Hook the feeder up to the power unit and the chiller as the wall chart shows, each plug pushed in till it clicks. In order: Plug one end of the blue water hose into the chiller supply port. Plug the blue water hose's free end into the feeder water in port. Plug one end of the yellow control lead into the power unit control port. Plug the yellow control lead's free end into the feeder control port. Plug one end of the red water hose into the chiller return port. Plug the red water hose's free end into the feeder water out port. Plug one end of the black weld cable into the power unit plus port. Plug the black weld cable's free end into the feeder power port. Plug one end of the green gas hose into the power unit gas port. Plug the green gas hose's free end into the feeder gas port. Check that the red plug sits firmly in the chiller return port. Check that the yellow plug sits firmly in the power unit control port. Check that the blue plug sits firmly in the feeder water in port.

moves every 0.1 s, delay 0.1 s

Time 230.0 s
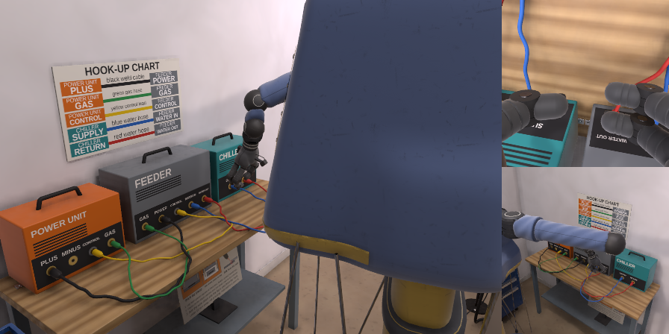C518 R496638631482592534439517423032t500472658i515527660m485527660e605511634

R532492505503501498500
R522494503
R513496502
hold
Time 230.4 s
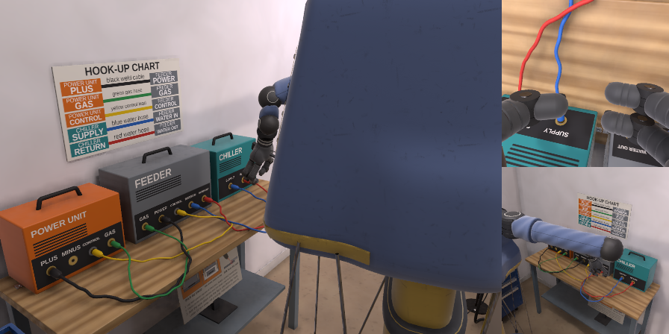C518 R509635634485592537438521424032t500472658i515527660m485527660e618511629

hold
hold
hold
hold
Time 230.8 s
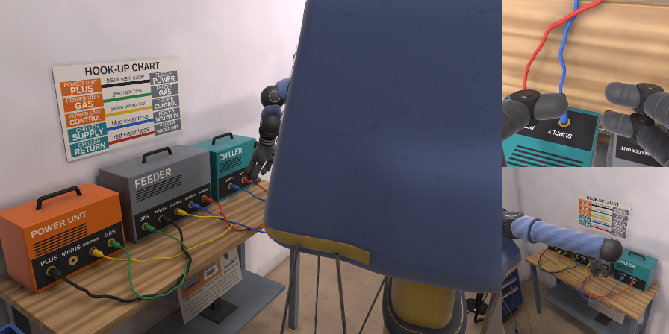C518 R511635634485592537438521424032t500472658i515527660m485527660e620511628

hold
hold
hold
hold
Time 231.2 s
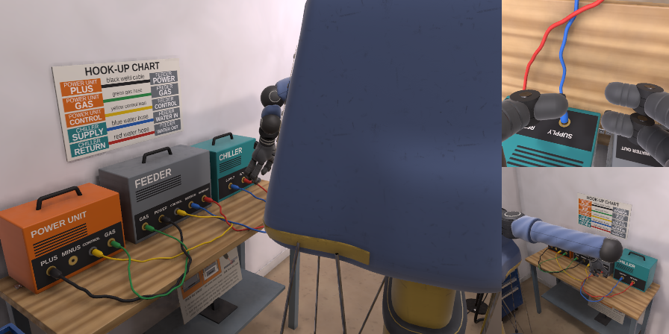C518 R511635634485592537438521424032t500472658i515527660m485527660e620511628

hold
hold
hold
hold
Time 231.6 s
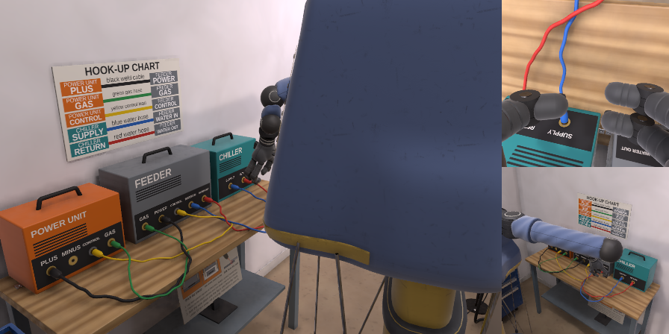C518 R511635634485592537438521424032t500472658i515527660m485527660e620511628

done
